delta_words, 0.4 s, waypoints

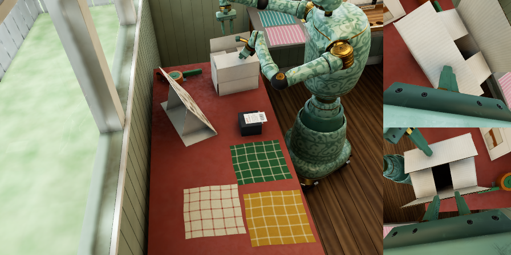R 106 1031 1861, 4 96 -26, -98 -1 -18, 36. L 171 1124 1720, -37 80 47, 55 -22 81, 0. Base. Camera 1353, -8 70 71, 99 11 0

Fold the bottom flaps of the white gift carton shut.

R left 9 down 1 away 27 tipnear 7 tipright 1 close 1 L left 1 down 8 away 3 tipaway 0 B500500500
